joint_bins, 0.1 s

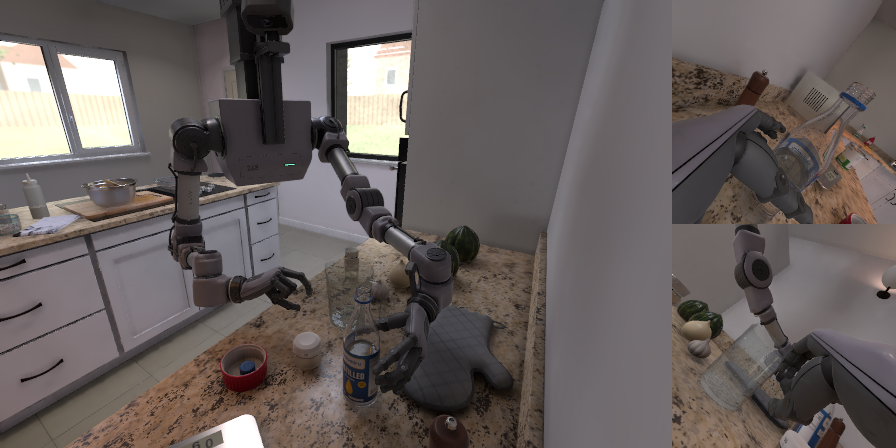R joints -13 9 120 91 -52 -81, 432 -75 1048, 55 64 -54, 19 53 83, 37, tips 15 20 124, 23 73 125, 5 73 126, -11 41 66, -27 37 59. L joints 53 -7 32 74 -64 -12, 669 -49 1060, -29 -91 -31, -95 32 -3, 96, tips 15 13 123, 26 -106 124, 5 -106 125, -16 -106 122, -40 -102 103. Torso joints 583. Base. Camera 1023 -336 1467, -81 49 -33, 52 85 0

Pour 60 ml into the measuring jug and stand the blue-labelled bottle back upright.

128 128 128 128 128 128 101 128 128 128 128 128 128 128 128 128 128 128 128 128 128 128 129 131 132 128 125 132 255 128 128 128 128 128 128 128 128 128 128 128 128 128 128 128 128 128 128 128
